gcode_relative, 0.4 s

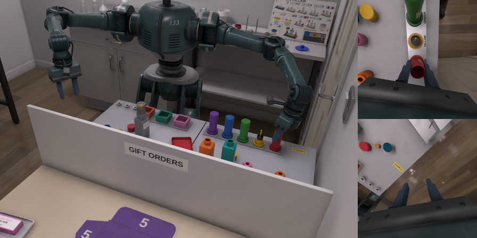R 540 -259 171, 0 0 -100, 78 -63 0, 45. L 459 560 66, -9 -19 -98, -91 42 0, 31. Base. Camera 1509 394 795, -81 -18 -56, -23 97 3

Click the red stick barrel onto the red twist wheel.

T2 G91 G1 X0.5 Y-0.1 Z3.2 A-0.1 B-0.2 C0.1 S45.1
